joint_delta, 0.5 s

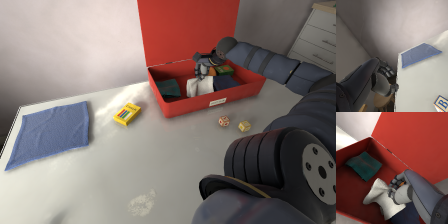R joints 122 101 -121 98 65 -56 31, 452 -614 124, 4 -2 -100, 90 -44 4, 5, tips 16 43 122, 21 62 125, 4 63 126, -13 57 122, -27 59 109. L joints 46 88 -67 137 11 -31 82, 471 251 135, 41 -26 -87, -87 18 -46, 30, tips 15 -25 124, 21 -69 125, 4 -70 125, -13 -69 122, -28 -72 109. Torso joints 585. Base. Head -45 46. Camera 107 -57 557, 49 -49 -72, -71 -71 0

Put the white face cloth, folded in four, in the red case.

R466398459378582560475495t502516493i500488496m501492497r500500500l500499500 L500500500500500500500501t500500500i500500500m500500500r500500500l500500500 B500500500
